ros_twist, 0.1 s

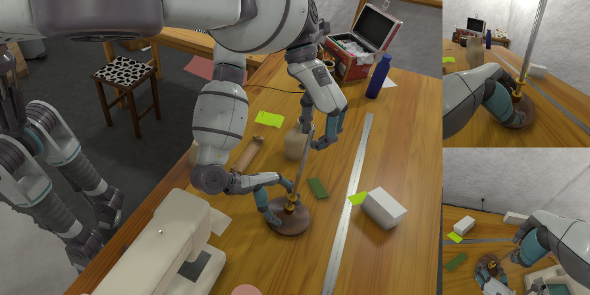R 750 3 1110, -1 -1 -100, 69 -73 0, 24, tips 22 35 153, 29 80 154, 5 81 154. L 734 -7 818, 69 -25 -68, -48 -86 -17, 65, tips 21 -15 153, 30 -100 155, 6 -101 154. Base. Camera 657 -584 1602, -14 70 -70, 97 23 3

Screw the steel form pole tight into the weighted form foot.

right_twist: {linear: {x: -0.003, y: 0.011, z: -0.007}, angular: {x: 0.02, y: -0.02, z: 1.99}}
right_gripper: {position: 0.024}
right_thumb: {thumb_x: 0.000, thumb_y: 0.000, thumb_z: 0.000}
right_index: {index_x: 0.000, index_y: 0.000, index_z: 0.000}
right_middle: {middle_x: 0.000, middle_y: 0.000, middle_z: 0.000}
left_twist: {linear: {x: 0.000, y: 0.000, z: 0.000}, angular: {x: 0.00, y: 0.00, z: 0.00}}
left_gripper: {position: 0.065}
left_thumb: {thumb_x: 0.000, thumb_y: 0.000, thumb_z: 0.000}
left_index: {index_x: 0.000, index_y: 0.000, index_z: 0.000}
left_middle: {middle_x: 0.000, middle_y: 0.000, middle_z: 0.000}
cmd_vel: {linear: {x: 0.000, y: 0.000}, angular: {z: 0.00}}
